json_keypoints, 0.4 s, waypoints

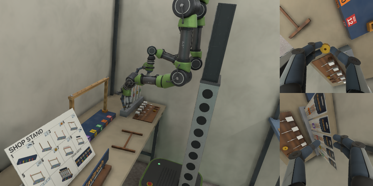R 423 -119 305, 58 5 -81, 81 -11 57, 33, tips 0 -24 145, 12 25 146, -12 26 146. L 419 127 146, -3 1 -100, 84 -54 -3, 18, tips 0 17 145, 12 -18 147, -12 -18 146. Base. Camera -125 1424 794, 30 -88 -36, -93 -36 10
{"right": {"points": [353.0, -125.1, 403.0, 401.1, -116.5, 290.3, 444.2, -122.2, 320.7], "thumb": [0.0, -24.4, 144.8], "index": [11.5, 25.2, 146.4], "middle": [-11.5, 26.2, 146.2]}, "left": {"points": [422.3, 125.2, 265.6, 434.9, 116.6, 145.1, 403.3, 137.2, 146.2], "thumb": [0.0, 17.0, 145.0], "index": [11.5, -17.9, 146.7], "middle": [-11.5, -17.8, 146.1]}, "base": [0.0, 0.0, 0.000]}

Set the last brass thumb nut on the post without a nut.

{"right": {"points": [308.7, -147.6, 326.0, 330.3, -145.1, 204.9, 377.1, -125.4, 226.1], "thumb": [0.0, -25.8, 145.2], "index": [11.5, 26.0, 146.8], "middle": [-11.5, 24.9, 146.4]}, "left": {"points": [440.7, 176.1, 277.6, 447.9, 174.1, 157.2, 427.2, 184.0, 158.0], "thumb": [0.0, 7.8, 141.9], "index": [11.5, -9.2, 143.9], "middle": [-11.5, -10.2, 143.5]}, "base": [0.2, 0.0, 0.000]}
